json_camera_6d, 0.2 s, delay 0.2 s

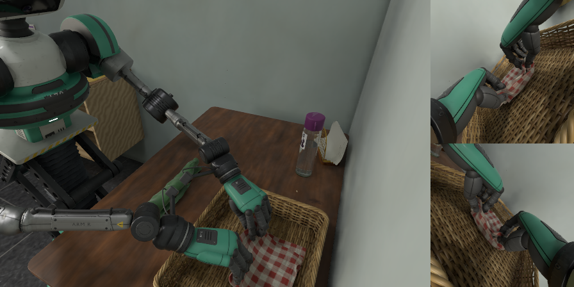R 40 264 556, 36 81 46, 93 -29 -22, 0, tips 16 45 123, 20 59 127, 5 60 124, -12 51 120, -28 56 110. L 89 216 628, 26 91 32, -51 -15 85, 0, tips 17 -43 123, 22 -56 127, 4 -59 124, -13 -51 122, -28 -53 109. Base. Camera 589, -2 -83 -55
{"right": {"position": [0.040, 0.264, 0.556], "rotation": [0.048, -0.505, 0.862, 0.932, -0.288, -0.221], "gripper": 0.000, "thumb": [0.016, 0.045, 0.123], "index": [0.020, 0.059, 0.127], "middle": [0.005, 0.060, 0.124], "ring": [-0.012, 0.051, 0.120], "little": [-0.028, 0.056, 0.110]}, "left": {"position": [0.089, 0.216, 0.628], "rotation": [-0.819, 0.384, -0.427, -0.510, -0.146, 0.848], "gripper": 0.000, "thumb": [0.017, -0.043, 0.123], "index": [0.022, -0.056, 0.127], "middle": [0.004, -0.059, 0.124], "ring": [-0.013, -0.051, 0.122], "little": [-0.028, -0.053, 0.109]}, "base": [0.000, 0.000, 0.000]}

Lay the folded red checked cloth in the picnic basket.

{"right": {"position": [0.016, 0.275, 0.580], "rotation": [0.045, -0.523, 0.851, 0.952, -0.235, -0.196], "gripper": 0.000, "thumb": [0.020, 0.075, 0.105], "index": [0.020, 0.034, 0.115], "middle": [0.005, 0.054, 0.122], "ring": [-0.011, 0.049, 0.120], "little": [-0.028, 0.056, 0.109]}, "left": {"position": [0.065, 0.227, 0.652], "rotation": [-0.822, 0.355, -0.446, -0.533, -0.202, 0.822], "gripper": 0.000, "thumb": [0.020, -0.075, 0.105], "index": [0.019, -0.030, 0.115], "middle": [0.005, -0.054, 0.121], "ring": [-0.013, -0.051, 0.122], "little": [-0.027, -0.053, 0.109]}, "base": [0.000, 0.000, 0.000]}
